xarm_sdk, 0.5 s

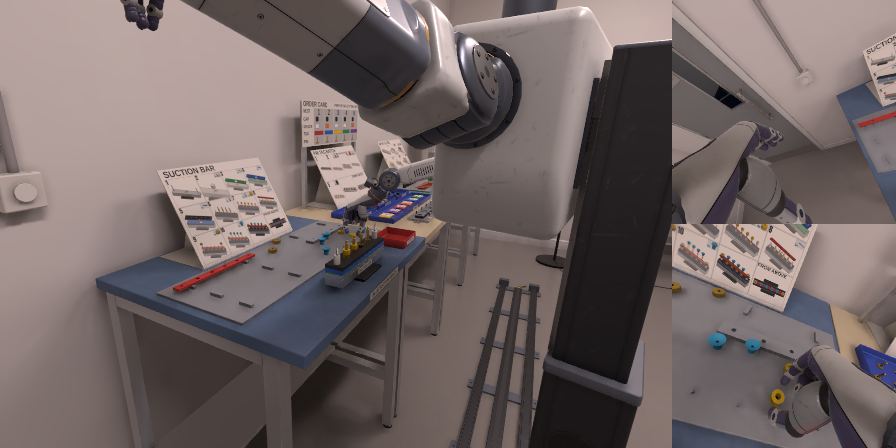R 615 -342 880, -1 25 -97, 100 4 0, 19, tips 15 23 125, 15 71 125, 6 43 74, -10 40 66, -21 39 60. L 354 353 1378, 0 0 -100, -88 -48 0, 96, tips 15 12 123, 21 -106 124, 4 -106 125, -13 -107 122, -28 -104 102. Base. Camera -115 624 1257, 62 -74 -28, -77 -64 1
right.set_servo_cartesian([614.8, -341.9, 880.2, -179.8, -14.4, 92.4])
right.set_gripper_position(165)
right.move_thumb(15.2, 23.3, 124.5)
right.move_index(15.0, 70.7, 125.4)
right.move_middle(6.2, 43.2, 73.9)
right.move_ring(-9.9, 39.8, 66.4)
right.move_little(-21.1, 39.3, 59.5)
left.set_servo_cartesian([353.5, 352.9, 1377.9, -180.0, -0.1, -61.4])
left.set_gripper_position(850)
left.move_thumb(15.0, 12.0, 123.1)
left.move_index(21.1, -105.7, 124.2)
left.move_middle(4.0, -106.2, 125.3)
left.move_ring(-12.5, -106.9, 121.5)
left.move_little(-28.1, -104.4, 102.2)
base.move(0.0, 0.0, 0.0)

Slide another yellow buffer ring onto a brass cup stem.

right.set_servo_cartesian([614.8, -342.2, 874.6, -180.1, -14.0, 92.4])
right.set_gripper_position(97)
right.move_thumb(15.2, 29.3, 124.5)
right.move_index(15.0, 65.7, 125.4)
right.move_middle(6.1, 43.2, 74.1)
right.move_ring(-9.9, 39.8, 65.9)
right.move_little(-20.9, 39.3, 59.6)
left.set_servo_cartesian([353.4, 353.1, 1377.9, -180.0, -0.2, -61.4])
